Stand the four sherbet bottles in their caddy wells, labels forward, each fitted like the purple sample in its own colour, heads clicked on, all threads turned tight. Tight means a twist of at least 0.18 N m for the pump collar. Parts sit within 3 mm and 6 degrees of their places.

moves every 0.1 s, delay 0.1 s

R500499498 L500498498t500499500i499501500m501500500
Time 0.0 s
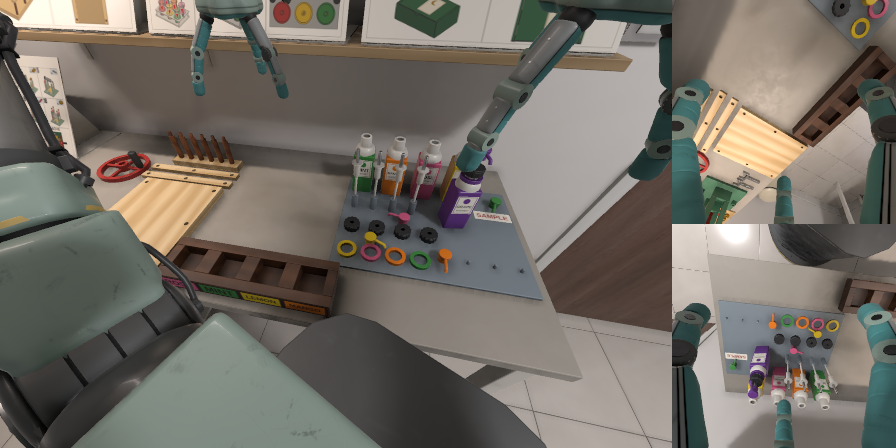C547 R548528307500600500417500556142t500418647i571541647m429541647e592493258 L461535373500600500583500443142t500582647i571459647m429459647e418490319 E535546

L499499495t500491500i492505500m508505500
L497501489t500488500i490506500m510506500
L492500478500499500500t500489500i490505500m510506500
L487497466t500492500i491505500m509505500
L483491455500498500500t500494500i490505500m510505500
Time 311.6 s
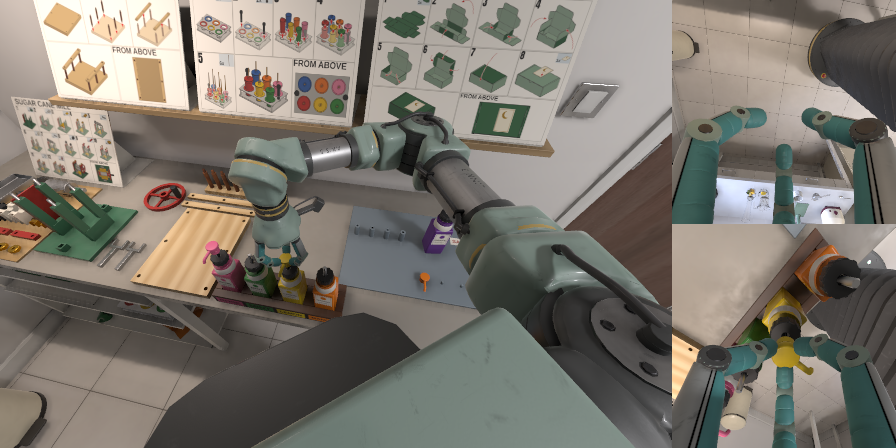C550 R473616325500600498503498400020t500484645i516510645m484510645e539562349 L379526240500600500588500548040t500528646i524486646m476486646e392490175 E475550

Rt500498500i501501500m499501500
Rt500498500i502501500m498501500
Rt500497499i503502499m498501499
Rm498501499
Ri501501500
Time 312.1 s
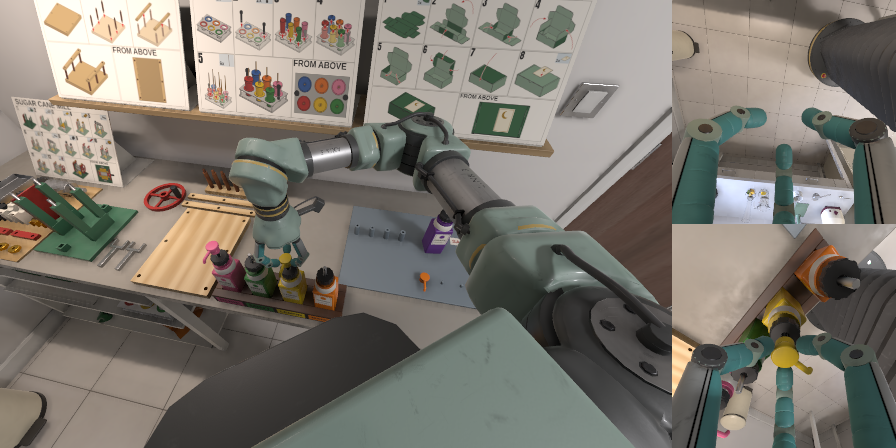C550 R473616325500600498503498400028t500480645i519512645m480512646e539562349 L379526240500600500588500548040t500528646i524486646m476486646e392490175 E475550

R501498499t500498500m499501500
R501493499t500496501i501500501m499500501
R502486500t500494501i503501501m497501501
R508481501t500495501i504501501
R516480503t500497501
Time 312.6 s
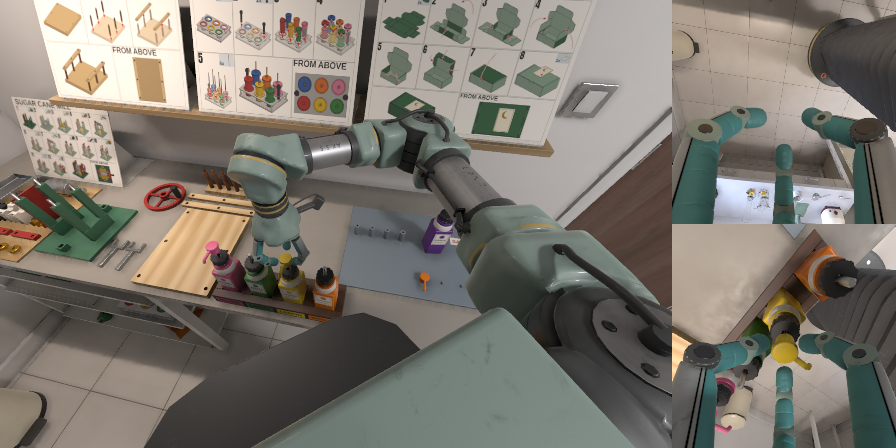C550 R473614325500600498503498400035t500474646i522513646m478513646e539561349 L379526240500600500588500548040t500528646i524486646m476486646e392490175 E475550

R531487507
R545496511
R555508514500501501500
R559516515
R559523514
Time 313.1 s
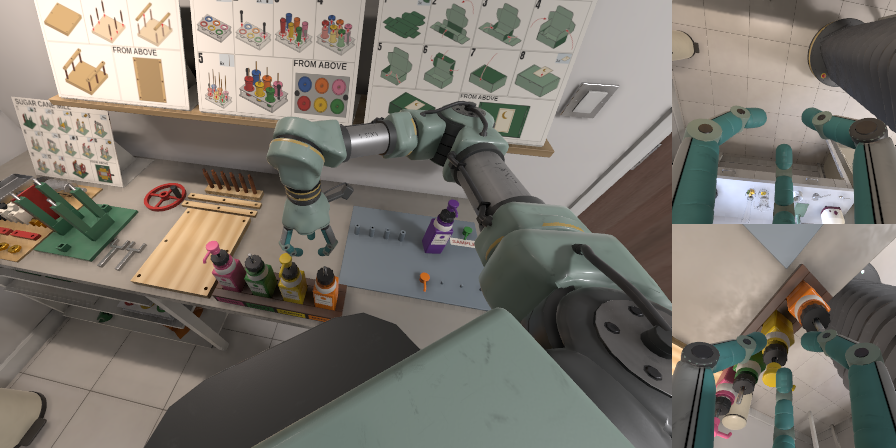C550 R489611330500600499503499400039t500472646i524514646m477514646e554558350 L379526240500600500588500548040t500528646i524486646m476486646e392490175 E475550

R558528512
R556531509
R556532507
R556532505
R556533504
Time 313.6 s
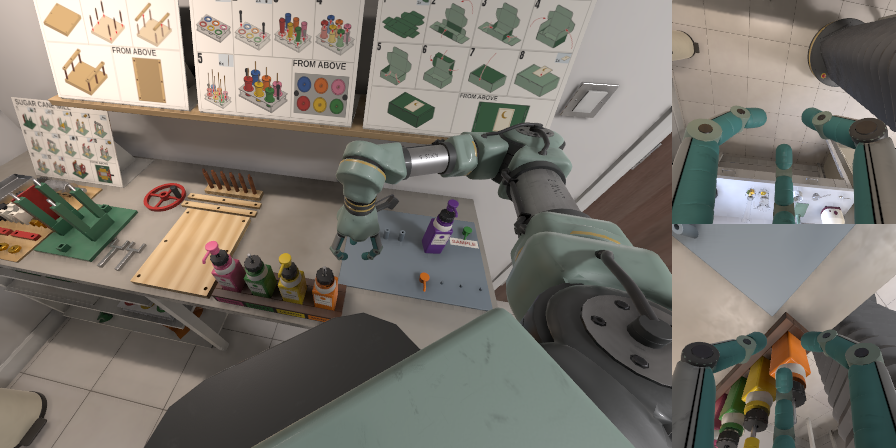C550 R514625335499600498503498400039t500472646i524514646m477514646e582563343 L379526240500600500588500548040t500528646i524486646m476486646e392490175 E475550

R556533503
R555534503501500499500
R555534503
R555534503
R555533503501500500500
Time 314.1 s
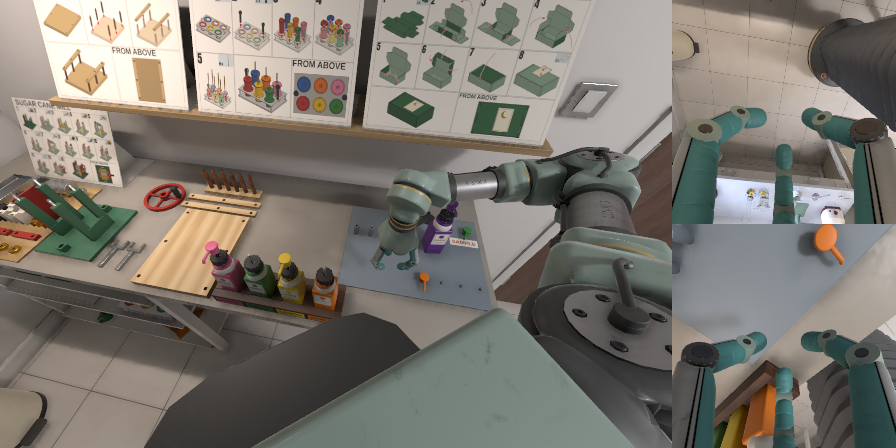C550 R538640337500600499502499400039t500472646i524514646m477514646e604566330 L379526241500600500588500548040t500528646i524486646m476486646e391490175 E475550

R555533504
R552531503
R548529503
R536522502
R525514501
